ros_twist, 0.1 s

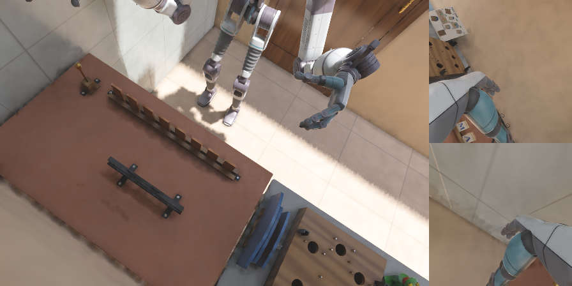R 698 -417 425, 94 33 -7, 33 -94 -6, 119, tips 21 -14 152, 30 130 154, 6 130 155. L 582 364 434, 59 -81 -7, -79 -59 16, 119, tips 21 13 152, 30 -130 154, 6 -130 154. Base. Camera 1063 238 977, -38 -5 -92, -48 86 15

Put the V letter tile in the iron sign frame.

right_twist: {linear: {x: 0.000, y: 0.000, z: 0.000}, angular: {x: 0.00, y: 0.00, z: 0.00}}
right_gripper: {position: 0.119}
right_thumb: {thumb_x: 0.000, thumb_y: 0.000, thumb_z: 0.000}
right_index: {index_x: 0.000, index_y: 0.000, index_z: 0.000}
right_middle: {middle_x: 0.000, middle_y: 0.000, middle_z: 0.000}
left_twist: {linear: {x: 0.000, y: 0.000, z: 0.000}, angular: {x: 0.00, y: 0.00, z: 0.00}}
left_gripper: {position: 0.119}
left_thumb: {thumb_x: 0.000, thumb_y: 0.000, thumb_z: 0.000}
left_index: {index_x: 0.000, index_y: 0.000, index_z: 0.000}
left_middle: {middle_x: 0.000, middle_y: 0.000, middle_z: 0.000}
cmd_vel: {linear: {x: 0.077, y: 0.138}, angular: {z: -0.01}}
